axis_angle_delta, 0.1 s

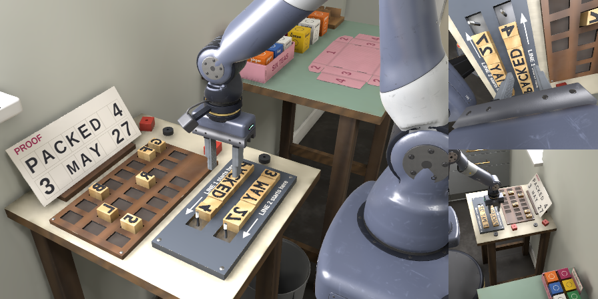R 402 39 70, -1 0 -100, 100 2 -1, 44. Base. Camera 37 655 607, 42 -71 -57, -86 -50 -1

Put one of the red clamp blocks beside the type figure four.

position: 3.5 -4.0 0.0; rotation: -0.36 -0.27 0.89 1.1
base: 0.0 0.0 0.0
